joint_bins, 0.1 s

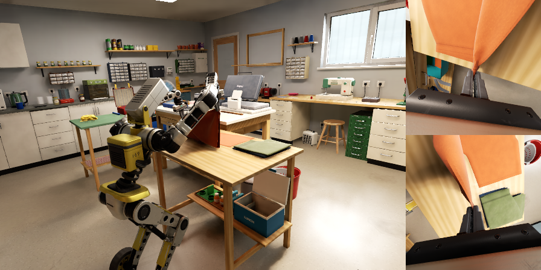R joints 138 26 -116 62 -59 101 -43, 513 -214 283, 17 -4 -98, 94 -29 18, 3. L joints 114 17 -108 38 111 -88 -85, 636 209 166, 23 -5 -97, -94 23 -24, 4. Torso joints 234. Base. Camera -766 -1074 549, 76 59 -27, 60 -80 -5

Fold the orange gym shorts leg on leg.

130 130 128 133 129 128 131 0 131 133 127 138 128 129 133 0 128 132 128 128
